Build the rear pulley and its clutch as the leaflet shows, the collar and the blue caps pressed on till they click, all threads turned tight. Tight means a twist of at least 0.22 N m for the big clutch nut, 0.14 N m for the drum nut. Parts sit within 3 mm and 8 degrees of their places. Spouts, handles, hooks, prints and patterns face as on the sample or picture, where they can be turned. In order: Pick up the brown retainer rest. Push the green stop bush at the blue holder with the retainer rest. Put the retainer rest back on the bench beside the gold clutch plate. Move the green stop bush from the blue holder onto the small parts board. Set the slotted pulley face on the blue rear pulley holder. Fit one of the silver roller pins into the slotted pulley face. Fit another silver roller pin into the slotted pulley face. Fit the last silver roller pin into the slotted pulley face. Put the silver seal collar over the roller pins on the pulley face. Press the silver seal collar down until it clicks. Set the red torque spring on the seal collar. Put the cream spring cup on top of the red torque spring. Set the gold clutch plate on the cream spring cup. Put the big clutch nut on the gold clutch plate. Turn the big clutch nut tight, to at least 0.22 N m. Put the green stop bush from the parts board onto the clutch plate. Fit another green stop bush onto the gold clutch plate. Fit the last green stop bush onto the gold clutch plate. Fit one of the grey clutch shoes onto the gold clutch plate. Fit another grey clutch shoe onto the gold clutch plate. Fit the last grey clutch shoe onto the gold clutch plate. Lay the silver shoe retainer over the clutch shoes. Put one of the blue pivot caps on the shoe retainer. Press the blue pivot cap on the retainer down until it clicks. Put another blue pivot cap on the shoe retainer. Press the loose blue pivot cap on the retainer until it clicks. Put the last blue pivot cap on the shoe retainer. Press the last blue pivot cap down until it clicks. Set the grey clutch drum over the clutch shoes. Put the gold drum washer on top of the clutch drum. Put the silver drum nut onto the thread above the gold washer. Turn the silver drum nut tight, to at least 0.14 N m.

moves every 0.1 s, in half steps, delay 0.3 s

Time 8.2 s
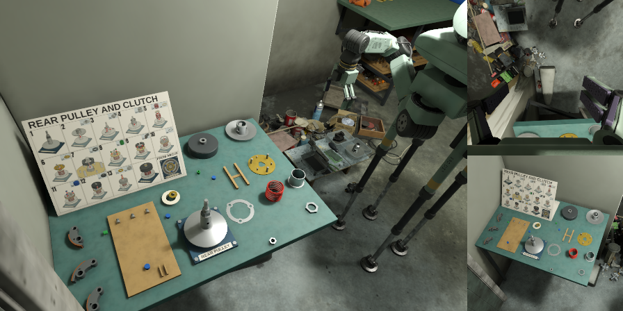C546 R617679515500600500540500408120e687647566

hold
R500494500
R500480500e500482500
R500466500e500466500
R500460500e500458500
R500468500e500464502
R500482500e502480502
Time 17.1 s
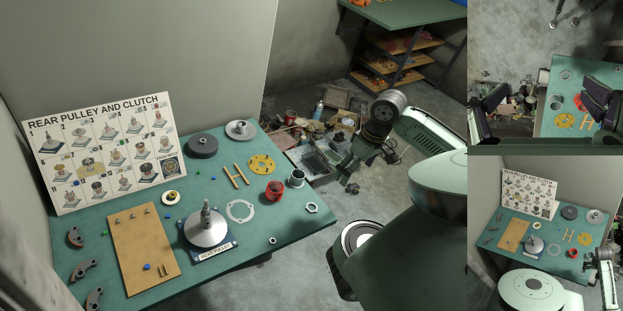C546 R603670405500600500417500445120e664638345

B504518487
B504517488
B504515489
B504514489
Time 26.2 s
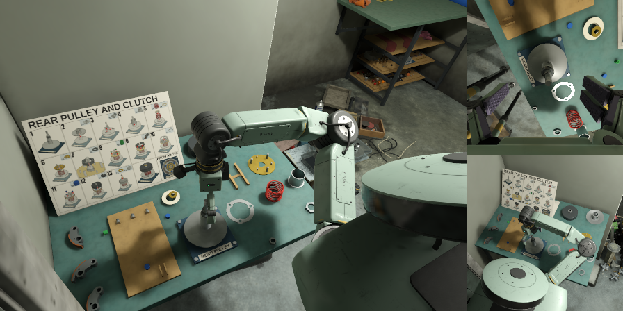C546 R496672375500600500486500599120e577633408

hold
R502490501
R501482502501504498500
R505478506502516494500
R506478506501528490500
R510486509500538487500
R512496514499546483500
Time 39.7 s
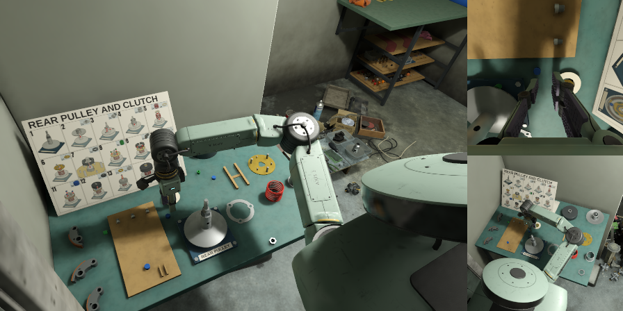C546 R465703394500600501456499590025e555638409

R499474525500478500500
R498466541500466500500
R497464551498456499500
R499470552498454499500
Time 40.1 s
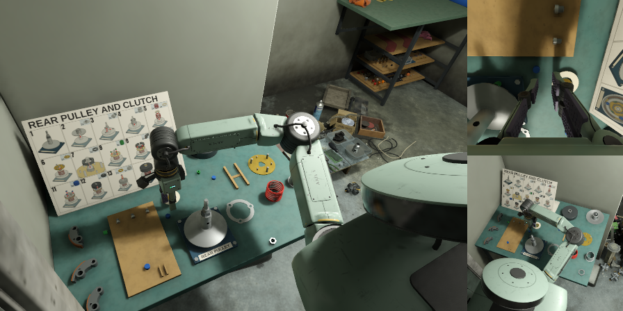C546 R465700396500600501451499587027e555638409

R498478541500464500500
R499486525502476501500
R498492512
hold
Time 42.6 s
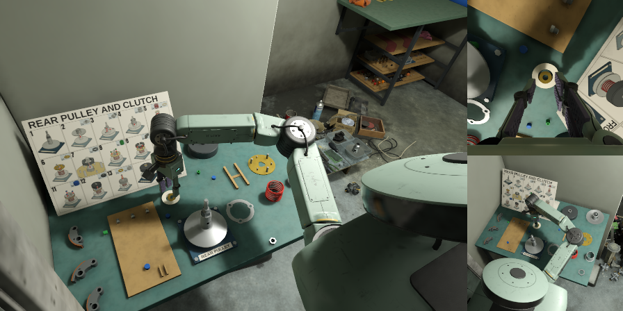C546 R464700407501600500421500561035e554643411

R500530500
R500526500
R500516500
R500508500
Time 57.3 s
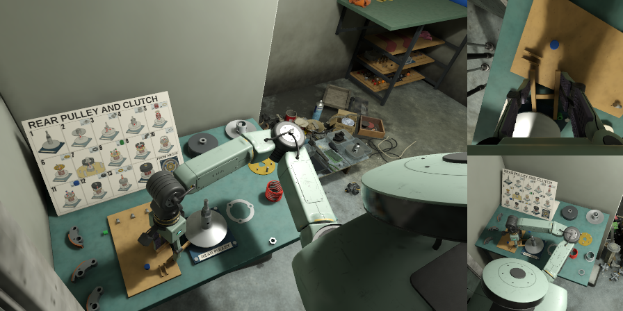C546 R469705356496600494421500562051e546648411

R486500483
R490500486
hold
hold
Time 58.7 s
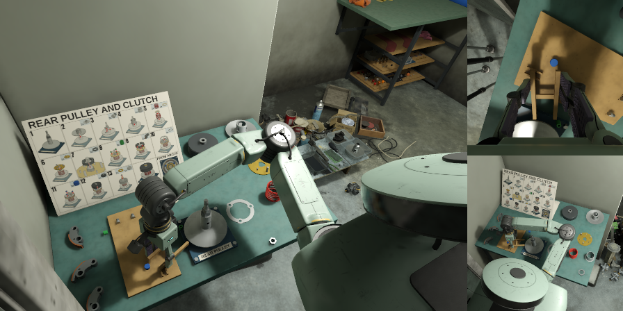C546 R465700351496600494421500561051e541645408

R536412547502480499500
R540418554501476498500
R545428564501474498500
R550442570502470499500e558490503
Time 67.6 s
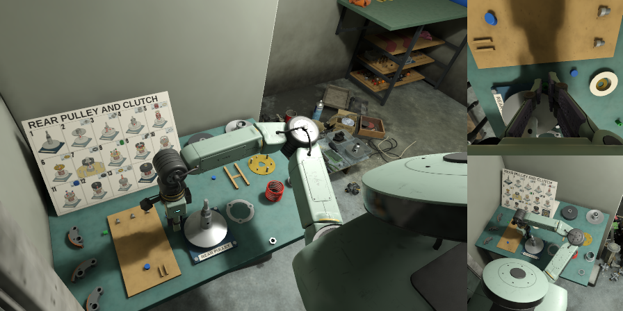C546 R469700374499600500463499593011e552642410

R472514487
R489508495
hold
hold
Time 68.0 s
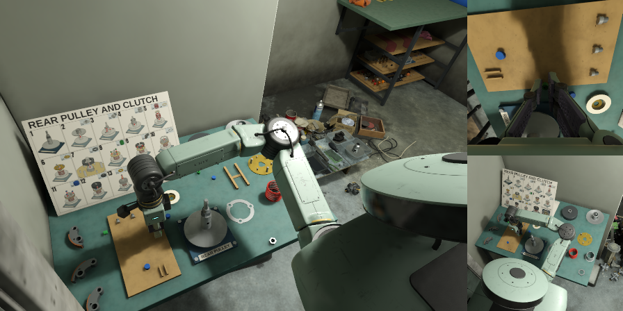C546 R458702369500600500463500593011e540643407

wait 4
R500506500
R500512500
R500516500
R500516500
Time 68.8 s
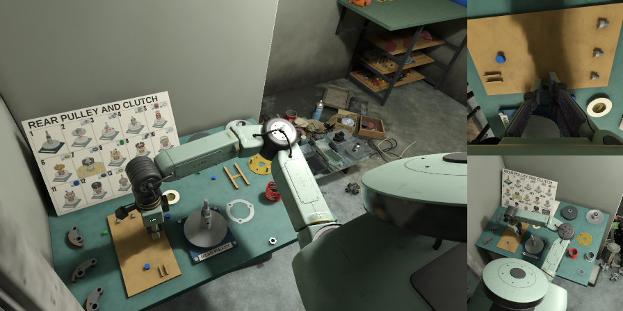C546 R458703369500600500463500593011e540643407

hold
R500504500
hold
hold
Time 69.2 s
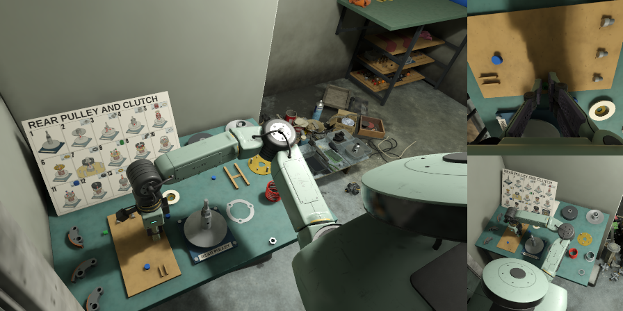C546 R458706369500600500463500593011e539644408

hold
R500500500500500500510
hold
hold
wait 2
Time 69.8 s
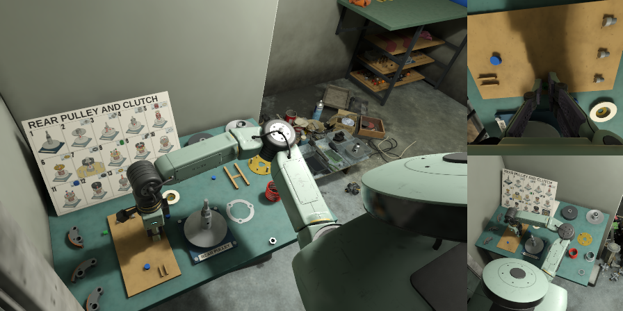C546 R458706369500600500463500593013e539644408

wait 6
R503500497 B501500500
R505500491 B504500500
R506500487 B507499500
R505502483 B510499500
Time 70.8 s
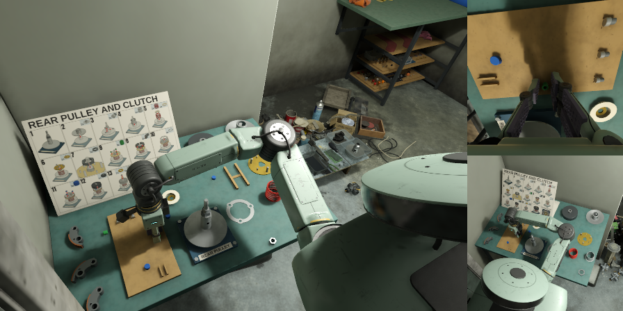C546 R458706369500600500463500593021e539644408

R508500480 B512499500
R508500480 B512499500
R508500481 B510499500
R505500485 B507499500
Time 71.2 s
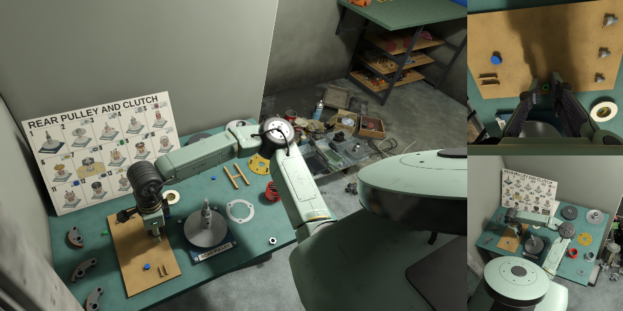C546 R458706368500600500463499593021e538644411

R503500490 B504499500
hold
hold
hold
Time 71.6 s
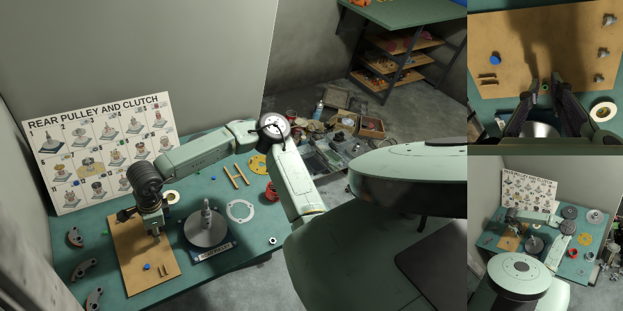C546 R458707369500600500463500593021e536643414

hold
hold
hold
hold
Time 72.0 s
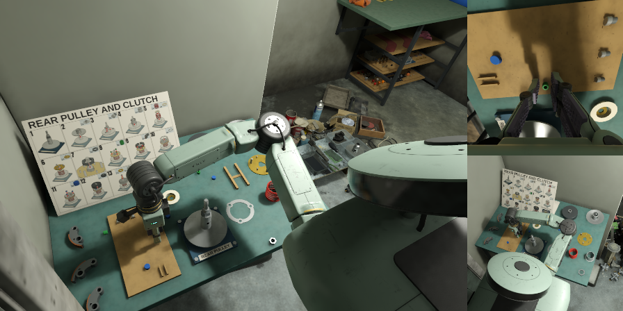C546 R458706369500600500463500593021e536643414

hold
R503490505
R508478515500500500539
R518470537
R530470559
R539478577
R546486587
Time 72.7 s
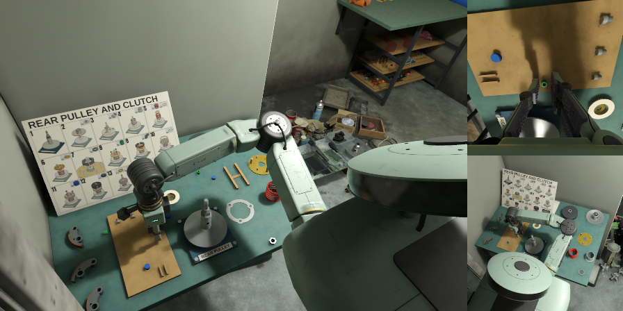C546 R459703371500600500463500593023e540642415

R547488592
R548488596
R547490594
R548490596
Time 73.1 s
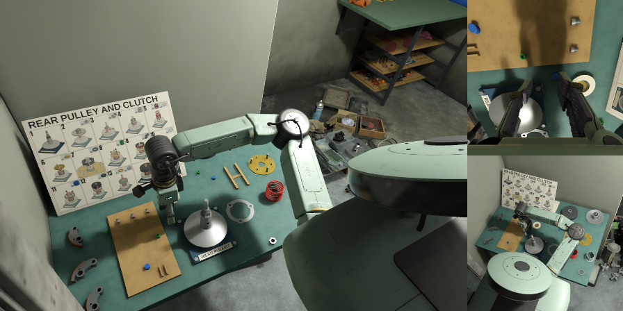C546 R468699389499600500463500593056e556642418

R549490592
R548490594
R547492594
R548492596
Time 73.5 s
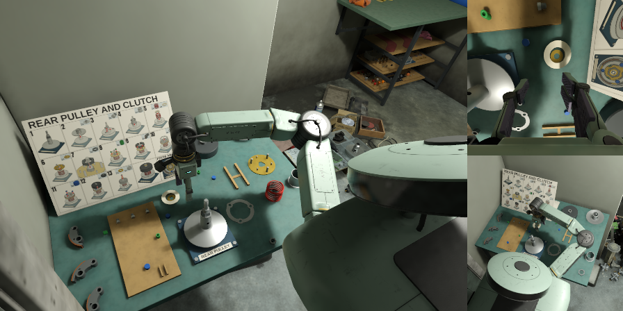C546 R479696410499600500463500593060e570644419

R548494594
R548496596
R547498594
R548498594
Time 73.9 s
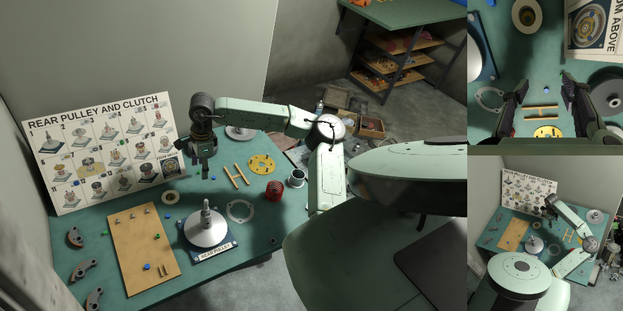C546 R490694431500600500463500593060e580646418

R547496592
R548496594
R548498596
R547498594
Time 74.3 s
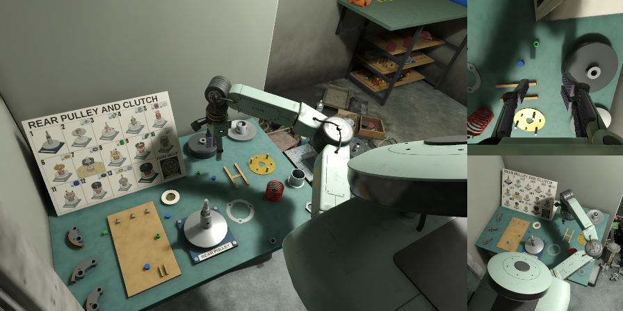C546 R502693454500600500463500593060e583648418

R547496594
R548496596
R543498591
R541498584
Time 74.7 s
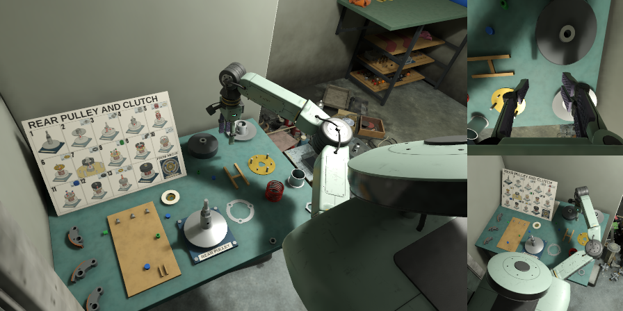C546 R511693473500600499463500593060e581649419

R529498561
R517498541
R506498521
hold
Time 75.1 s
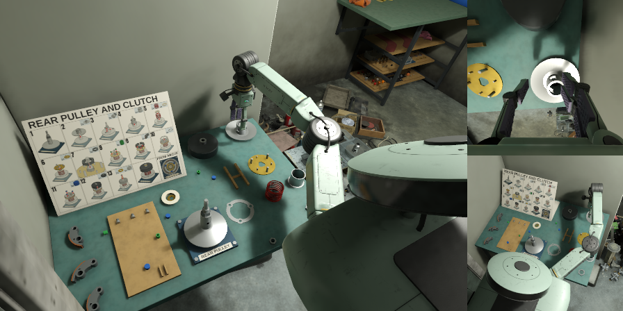C546 R521692492500600499463501593060e572649420

hold
R500500500
hold
hold
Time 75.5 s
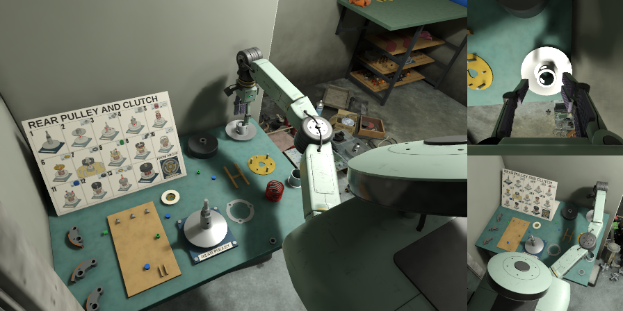C546 R523692496500600500463500593060e569649420

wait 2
R499508502
R501516502
R501528504
R501536504
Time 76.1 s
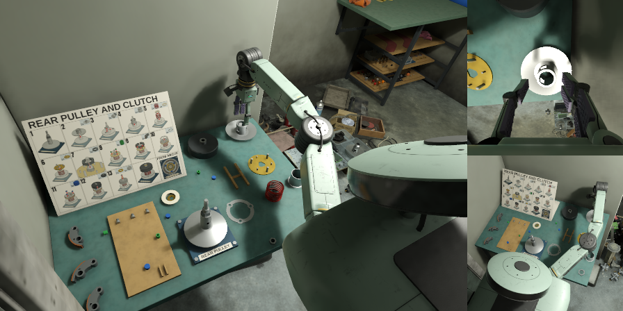C546 R523692496500600500463500593060e570649420

R501538502
R502534501
R500522500
R498510499
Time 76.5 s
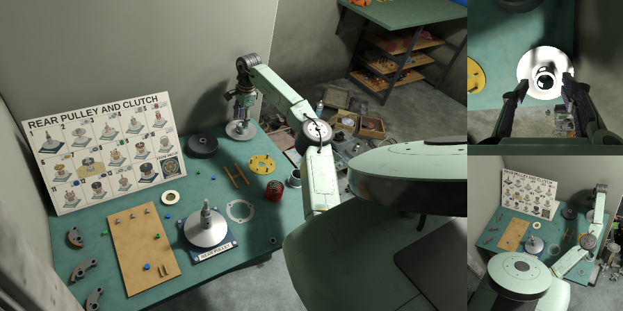C546 R523700497500600500463500593060e571653421

hold
R500500500
R500500500500500500471
hold
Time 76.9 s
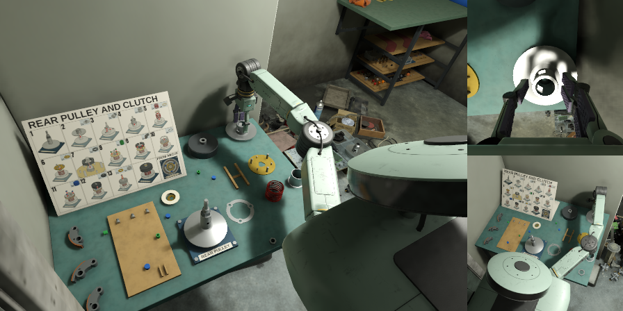C546 R523703497500600500463500593060e572654421

R500500500
hold
hold
hold
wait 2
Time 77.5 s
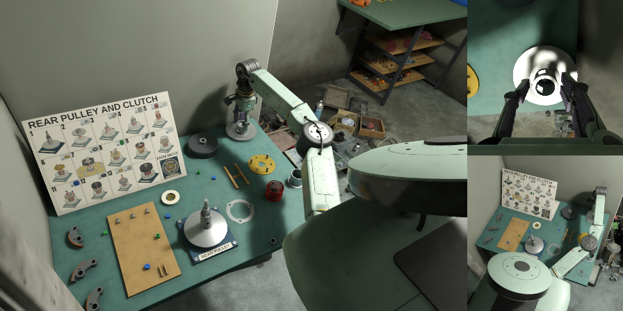C546 R523703497500600500463500593050e572654421

hold
hold
hold
hold
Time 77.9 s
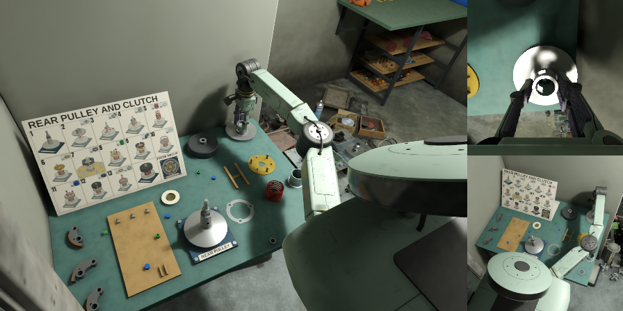C546 R523703497500600500463500593044e572654421

R499492498
R497482489500502500500
R493468469500506500500
R489458448500510500500
R482452428500512500500
R479454412498514499500
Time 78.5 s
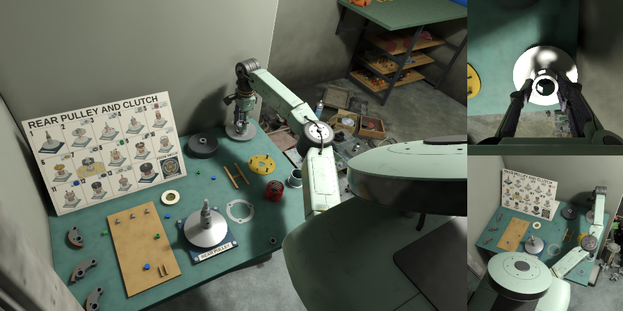C546 R522701495500600500464500593043e575653421

R479456406498516501500
R479458406498518501500
R477458405498518499500
R477458405498516499500
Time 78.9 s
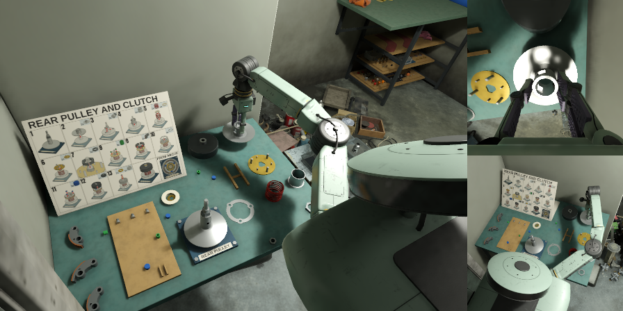C546 R518692478500600501473499596043e585647417

R479458406498516499500
R477456405499516502500
R477456405499516502500e510476488
R476458407498516499500
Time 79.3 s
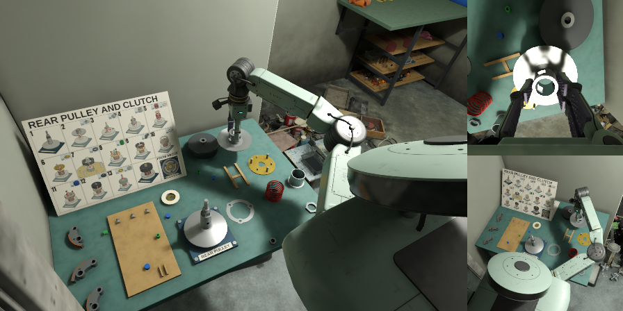C546 R514683457500600501486499599043e591641414

R476458409498518499500
R476458407498518499500
R477456405498516501500
R477458405498516501500
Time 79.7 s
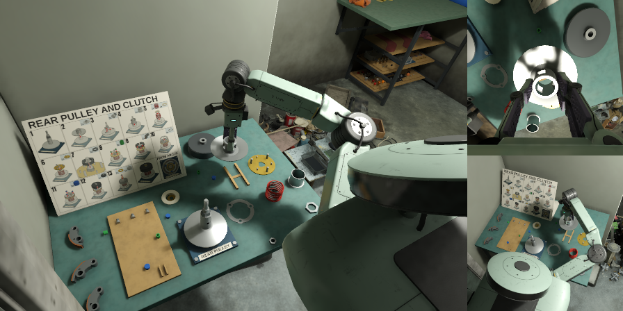C546 R509675437500600501498499600043e593634411

R477458405500518500500
R476458407500516500500e476482497
R475458404498516501500e467492505
R474462402498518501500e459496510
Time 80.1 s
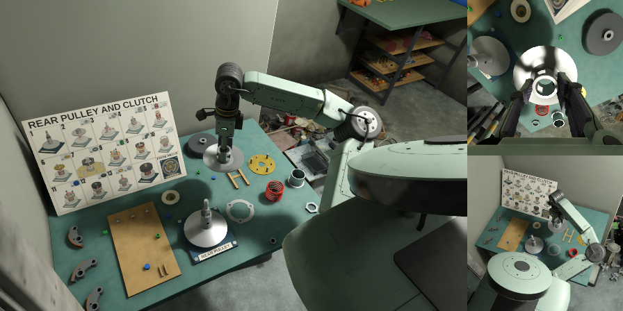C546 R504666416500600500512500599043e591626407

R476468403500518500500e456488505
R475478403500516500500e451494508
R478494414498514499500e456494505
R482510430498512501500e460502509
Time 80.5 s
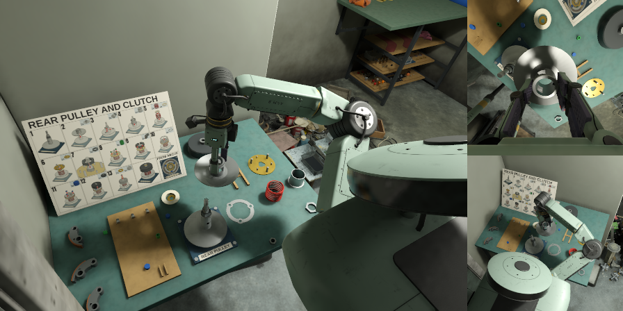C546 R499658395500600501525499597043e583624408

R487532452498508501500e469526520
R492550477498504499500e483532520
R498560493498502499500
R501558498
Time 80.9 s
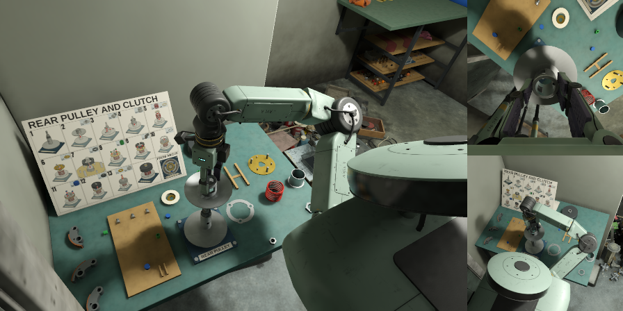C546 R494661377500600501535499594043e574625411

R500542500
R500526500
R500512500
hold
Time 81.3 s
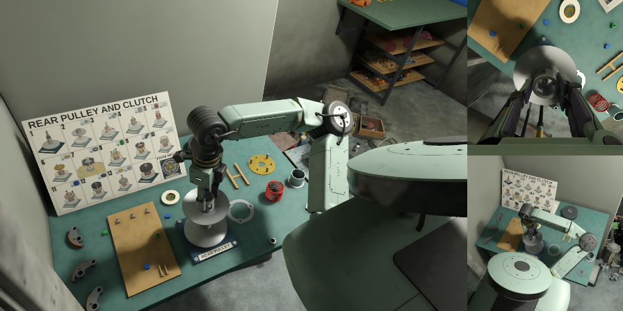C546 R494672376500600500535500593043e574630413

hold
hold
hold
hold
hold
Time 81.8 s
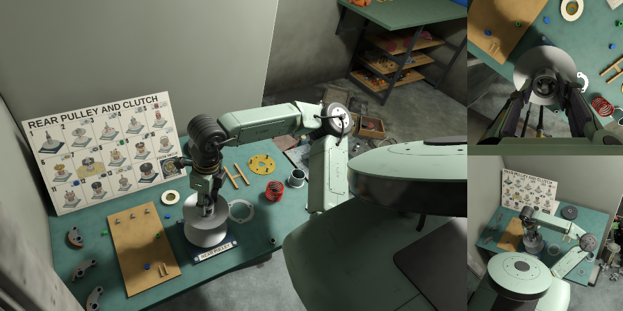C546 R494675376500600500535500594043e574631414

hold
R500500500502498501500
R500502500
R502504499500498500500
R502506499
R500506500500498500500
hold
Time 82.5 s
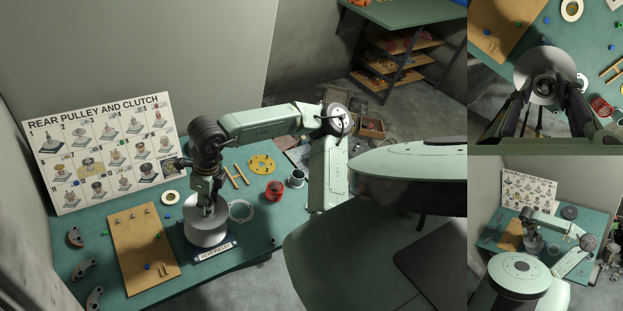C546 R494676376500600500534500594043e574631414

R500500500
hold
hold
hold
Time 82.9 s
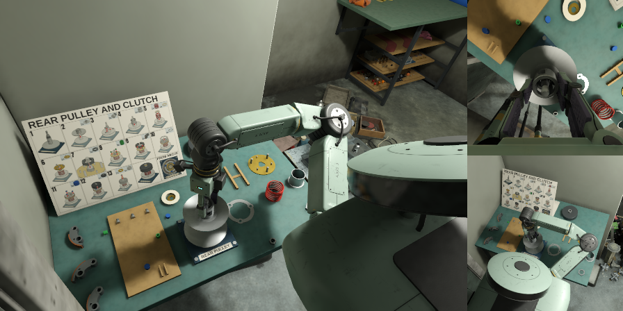C546 R494677376500600500533500594043e574632414

R500506500
R500516500
R500528500
R500536500
R500540500
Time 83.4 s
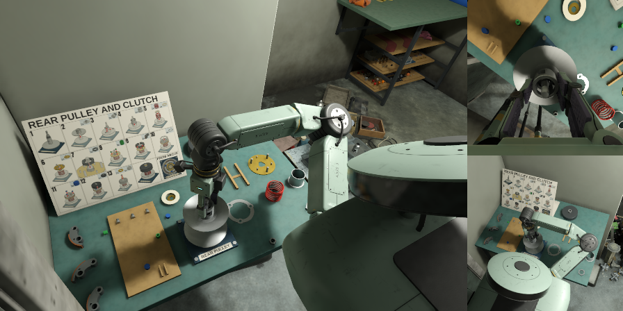C546 R494679376500600500533500594043e574633414

R502536501
R500530500
R500520500
R500510500
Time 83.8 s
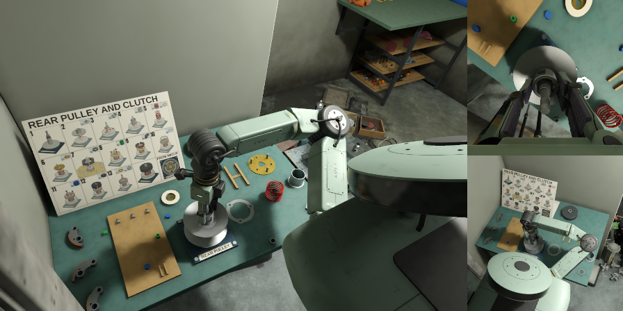C546 R494688376500600500533499594044e575636416

hold
hold
hold
R500500500500500500517
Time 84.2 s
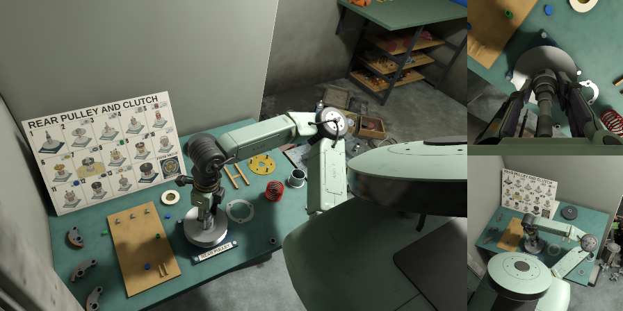C546 R494692376500600500533500594043e575638416

hold
hold
hold
hold
hold
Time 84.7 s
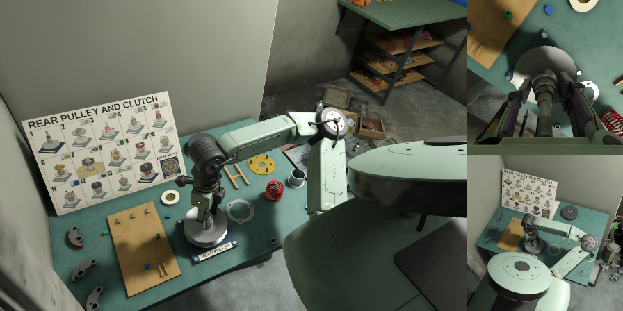C546 R494692376500600500533500594057e575638416

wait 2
R500488500
R500472500
R500448500
R500430500
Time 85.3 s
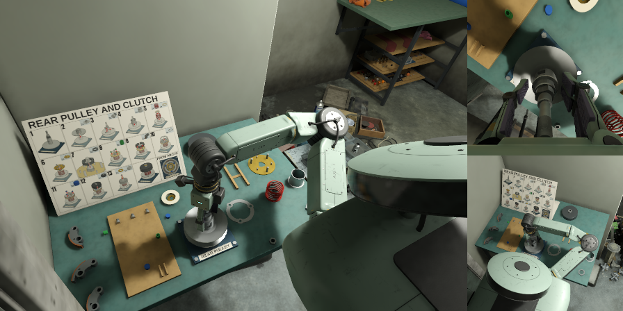C546 R494691376500600500533500594061e575637416

R500422500e497474491
R500418500500498500500e493474489
R493428502500488500500e484480491
R484444504500474500463
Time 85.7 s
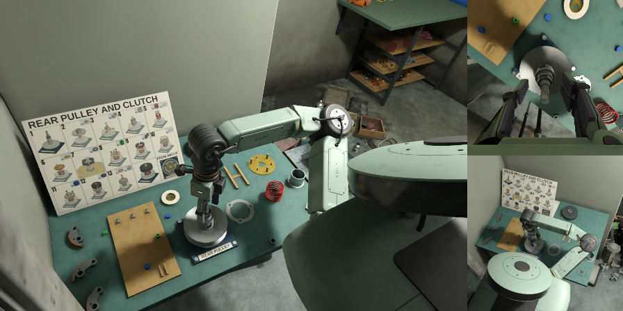C546 R494677376500600500533500594061e575632414

R473472506501450498500
R463496512501430498500
R454520513500418500500
R452534513500414500500e454532513
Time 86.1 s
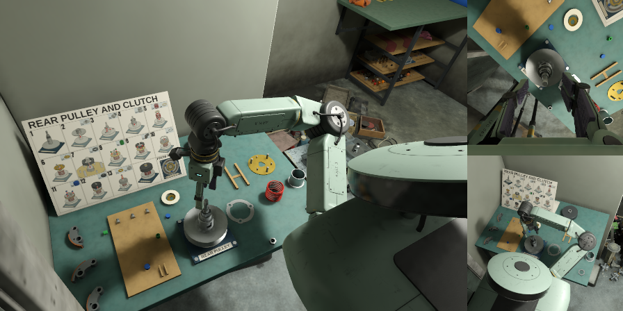C546 R491665377500600501513499599057e569630414

R454540513500414500500e467514505
R454542513502412501500e470512503
R452544514502412501500e468516503
R452544514499412502500e470514501
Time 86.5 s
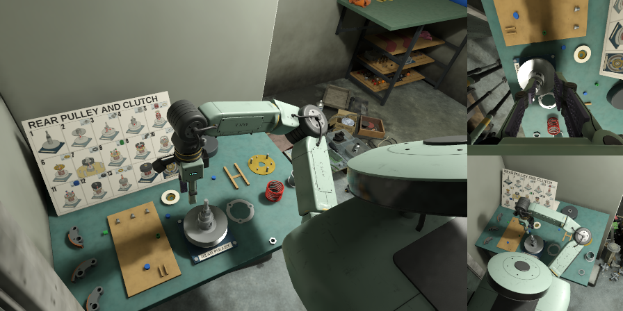C546 R481671380500600500451500587024e558637417

R454544513499414502500e468522503
R454544513500414500500e468516501
R452544514500410500500e466518500
R452544514501410502500
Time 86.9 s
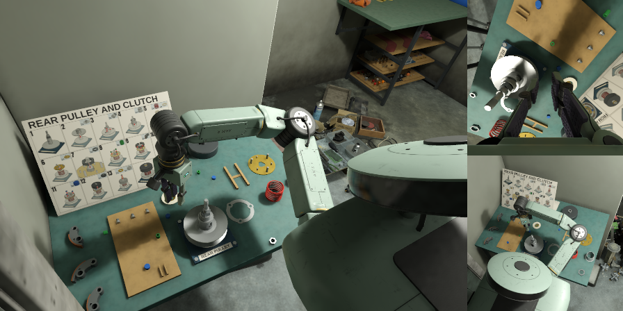C546 R469682383500600500405500530024e551641417

R454544513501412502500e465530500
R454544513500412500500e468512494
R456540514500418500500e468514494
R461536511501424502500
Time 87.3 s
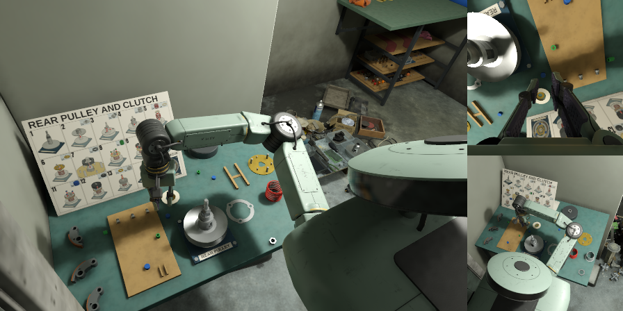C546 R460691386500600500404500471024e542647417

R470530510501440502500
R479518506500464500500
R491508501500482500500
R498502499
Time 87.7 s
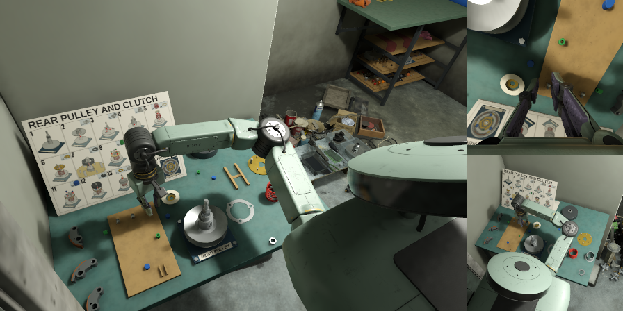C546 R451699388500600501434500425024e536651416

hold
hold
hold
hold
